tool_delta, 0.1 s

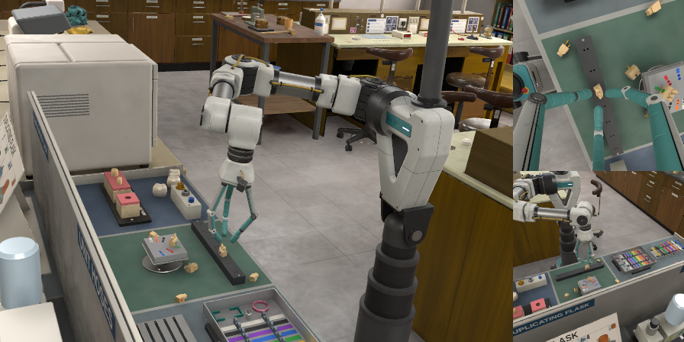R -19 710 1266, -10 99 -4, -93 -8 35, 25, tips 0 -19 199, 17 10 200, -16 10 199. Base. Camera 784, 3 39 92, 100 -8 0

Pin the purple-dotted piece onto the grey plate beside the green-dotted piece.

R502502500502496557501t500500500i500500499m500500500 B500500500
